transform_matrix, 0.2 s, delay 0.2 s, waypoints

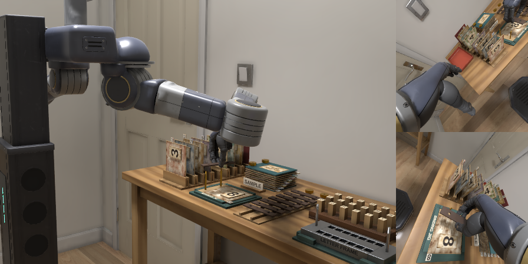R 443 -115 107, 0 2 -100, 20 98 2, 17, tips 15 29 124, 24 61 126, 6 62 126, -10 42 56, -22 41 51. L 307 276 259, -12 0 -99, -96 24 12, 96, tips 15 12 123, 21 -106 124, 4 -106 125, -13 -107 122, -28 -104 102. Base. Camera -396 -1170 443, 57 80 -18, 81 -58 2
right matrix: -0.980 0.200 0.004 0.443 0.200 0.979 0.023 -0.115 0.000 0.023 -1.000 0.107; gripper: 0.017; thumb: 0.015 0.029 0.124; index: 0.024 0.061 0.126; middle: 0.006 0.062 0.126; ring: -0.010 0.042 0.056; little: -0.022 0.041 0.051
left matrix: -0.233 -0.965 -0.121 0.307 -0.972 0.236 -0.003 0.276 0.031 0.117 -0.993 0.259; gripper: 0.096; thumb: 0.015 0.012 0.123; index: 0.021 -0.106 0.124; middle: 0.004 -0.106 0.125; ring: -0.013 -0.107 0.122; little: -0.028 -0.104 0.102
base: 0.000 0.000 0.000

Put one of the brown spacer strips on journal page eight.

right matrix: -1.000 -0.007 0.001 0.452 -0.007 1.000 0.025 -0.083 -0.001 0.025 -1.000 0.106; gripper: 0.002; thumb: 0.016 0.043 0.121; index: 0.023 0.053 0.124; middle: 0.006 0.055 0.123; ring: -0.010 0.041 0.057; little: -0.021 0.040 0.052
left matrix: -0.233 -0.965 -0.120 0.307 -0.972 0.235 0.002 0.276 0.027 0.117 -0.993 0.259
base: -0.001 0.000 0.000
